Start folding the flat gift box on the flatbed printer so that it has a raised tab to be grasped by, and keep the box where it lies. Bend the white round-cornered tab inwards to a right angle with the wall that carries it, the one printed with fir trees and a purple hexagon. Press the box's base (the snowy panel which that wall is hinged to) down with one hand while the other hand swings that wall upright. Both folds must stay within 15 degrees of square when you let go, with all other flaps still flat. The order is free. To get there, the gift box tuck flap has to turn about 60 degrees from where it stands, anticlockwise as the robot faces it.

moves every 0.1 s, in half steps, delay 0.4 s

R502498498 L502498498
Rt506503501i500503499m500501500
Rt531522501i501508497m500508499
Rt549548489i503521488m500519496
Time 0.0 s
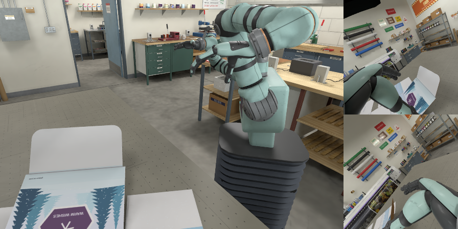C526 R519541528469499405406514530080t513490603i518589604m503590605e581583616 L527537383463588531593534514081t513510603i518411604m503411605e549510439

Rt544570472i504527481m500530487
Rt512577460i504524481m500529483
Rt488558467i502515486m500516489
Ri501505494m500508493
Ri500502497m500505496
Rt493504498i500500499
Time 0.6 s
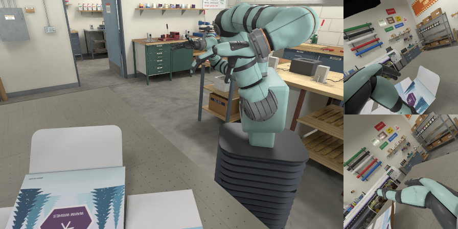C526 R519541528469499405406515530058t566541589i521612591m503613598e581583616 L527537383463588531593534514081t513510603i518411604m503411605e549510439

R495502486504496502500i500500499m500503497 L500506500496502502500
R485512467508490505500 L494518501488506505500
R473530444511484507500i500500499m500502498 L484534503477512508500
R464546421515478509500m500501498 L478550504469518511500
R466556407517478509500i501504496 L474556504465520513500
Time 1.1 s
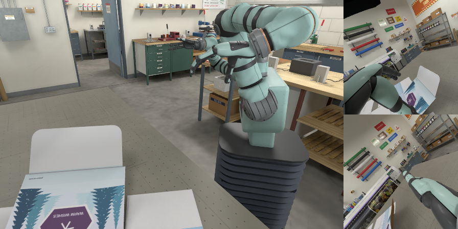C526 R519542527470500404405513529024t547587563i522618585m503629586e579583615 L527537383463588530593534513081t513510603i518411604m503411605e549510440

R472562403517478511500 L476558502465518513500
R482566406515480511500 L478558502465518515500
R492568407515480509500i500502497 L478556504465520515500
R504570410515482507500i500501499 L477556506463520513500
R515574413513482507500 L477558506463520513500
